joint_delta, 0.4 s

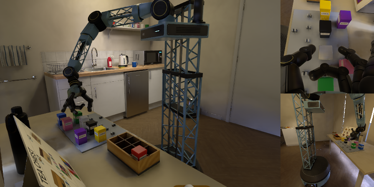R joints 44 90 37 89 -14 37 -36, 624 17 124, -15 67 -73, 96 29 6, 61, tips 0 -43 176, 30 115 165, 0 40 179, -30 -26 119. Torso joints 827. Base. Camera 648 1061 481, -35 -90 -25, -93 37 -2

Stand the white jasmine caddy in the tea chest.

R497520495479498504492499t500500500i500501499m500500500r500500500 B500500500
